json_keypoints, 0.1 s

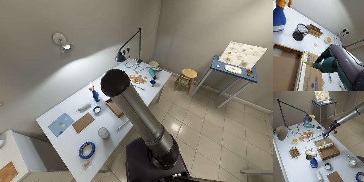R 627 165 189, 5 -8 -100, 97 24 3, 0, tips 14 40 125, 16 52 126, 6 45 63, -10 43 56, -22 42 51. Base. Camera 19 139 849, 64 -14 -76, -21 -98 0
{"arm": {"points": [620.5, 174.4, 308.7, 617.0, 162.6, 188.9, 636.4, 167.3, 189.5], "thumb": [14.2, 40.3, 124.9], "index": [16.4, 52.4, 125.8], "middle": [6.4, 44.9, 62.6], "ring": [-9.7, 43.0, 55.9], "little": [-21.8, 41.5, 51.1]}, "base": [0.0, 0.0, 0.000]}

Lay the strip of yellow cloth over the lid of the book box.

{"arm": {"points": [620.5, 174.4, 308.6, 617.0, 162.6, 188.8, 636.4, 167.3, 189.5], "thumb": [16.2, 51.4, 121.2], "index": [18.4, 40.5, 121.4], "middle": [6.4, 44.7, 62.7], "ring": [-9.8, 43.3, 55.7], "little": [-21.5, 41.5, 51.2]}}
